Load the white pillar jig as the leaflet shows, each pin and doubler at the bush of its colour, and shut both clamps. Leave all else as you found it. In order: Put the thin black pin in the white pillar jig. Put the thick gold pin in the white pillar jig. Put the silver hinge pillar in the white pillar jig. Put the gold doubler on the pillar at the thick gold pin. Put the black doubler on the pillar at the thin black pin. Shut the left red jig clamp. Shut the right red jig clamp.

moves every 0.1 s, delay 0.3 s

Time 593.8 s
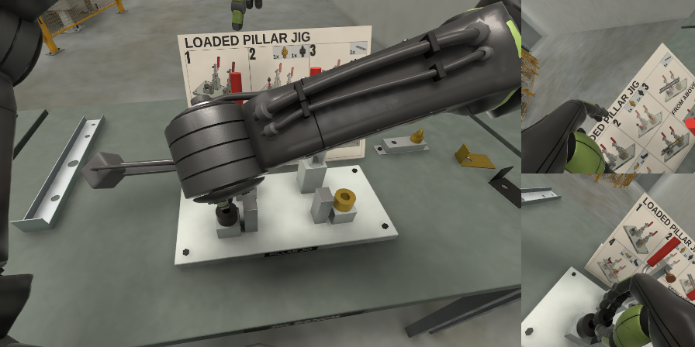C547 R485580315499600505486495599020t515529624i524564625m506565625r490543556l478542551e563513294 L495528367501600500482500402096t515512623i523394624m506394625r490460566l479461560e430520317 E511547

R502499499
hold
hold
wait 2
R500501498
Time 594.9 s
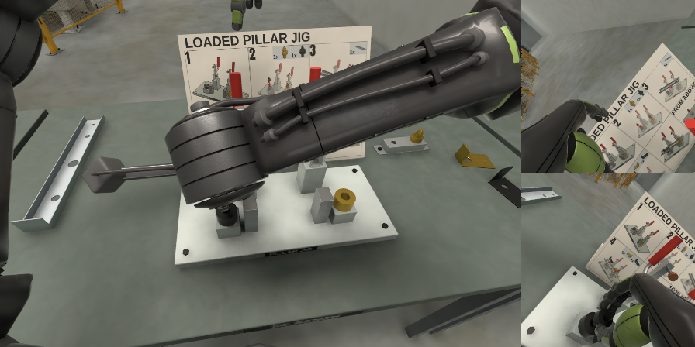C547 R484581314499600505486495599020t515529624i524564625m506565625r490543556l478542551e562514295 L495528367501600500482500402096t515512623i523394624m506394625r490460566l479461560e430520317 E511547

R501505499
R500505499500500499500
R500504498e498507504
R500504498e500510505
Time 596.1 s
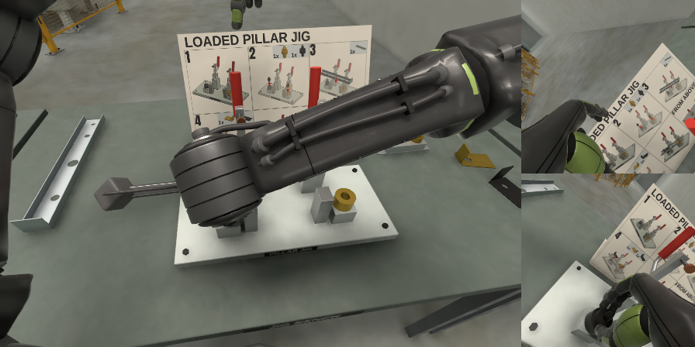C547 R484587314500600505486495599020t515529624i524564625m506565625r490543556l478542551e561520298 L495528367501600500482500402096t515512623i523394624m506394625r490460566l479461560e430520316 E511547

R501499499t501496500i500504500m500504500
Rt501489500i500511500m500510500r500498502l500499502
Rm500511499r500499504l500499503
Rt500493500m500506500r500497505l501497504
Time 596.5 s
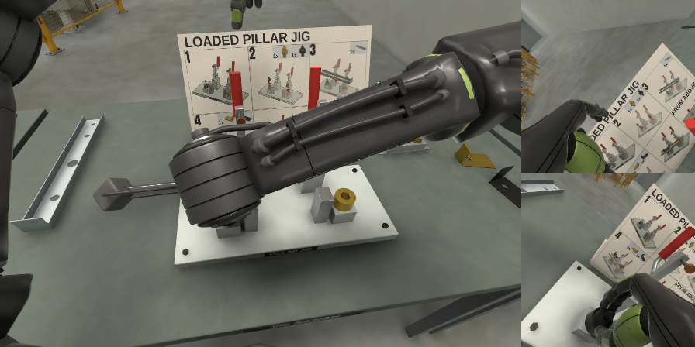C547 R484587314500600505486495599025t515527624i524567625m506568626r490543556l478542551e561521298 L495528367501600500482500402096t515512623i523394624m506394625r490460566l479461560e430520316 E511547

Rr500499506l501499505
Rr500500504
Rr500500504l500500503
Ri499500500e501504502
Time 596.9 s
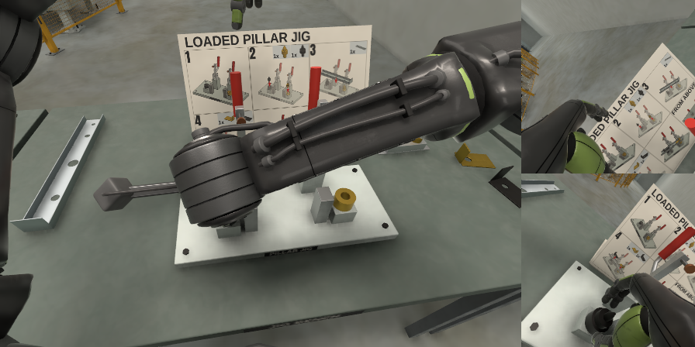C547 R484587314500600505486495599044t515517624i524576625m506577625r490540561l478539555e562521298 L495528367501600500482500402096t515512623i523394624m506394625r490460566l479461560e430520316 E511547

Rr500500502l500500502e501507503
R501493498
R501484498r500500501l501500501
R508478499
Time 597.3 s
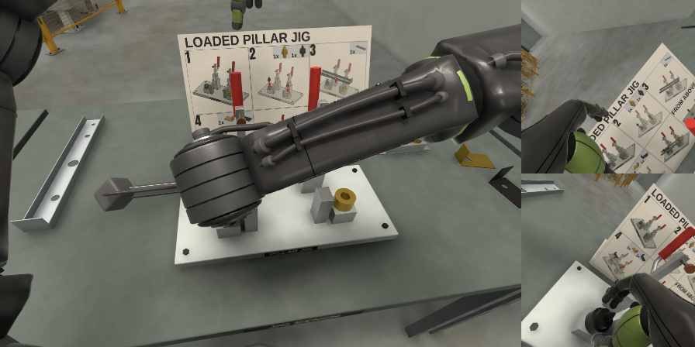C547 R484587314500600505486495599045t515517624i524577625m506577625r490540565l478539559e562523299 L495528367501600500482500402096t515512623i523394624m506394625r490460566l479461560e430520317 E511547

R520475499
R537481500
R553491500500500501500
R561498502
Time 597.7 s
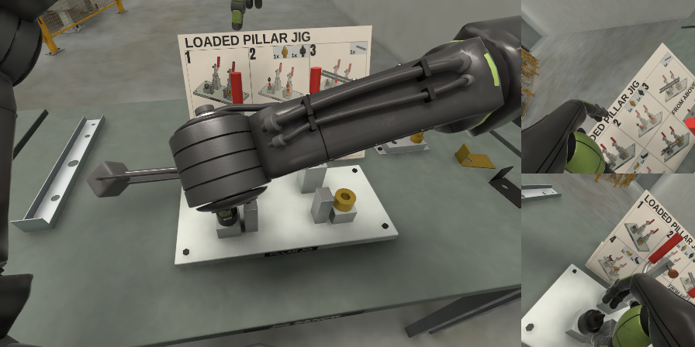C547 R488579314500600505486495599045t515517624i523577625m506577625r490540566l479539560e567519297 L495528367501600500482500402096t515512623i523394624m506394625r490460566l479461560e431520317 E511547

R563500504
R561500508
R559499514e557515463
R557498519500500500500e548515461
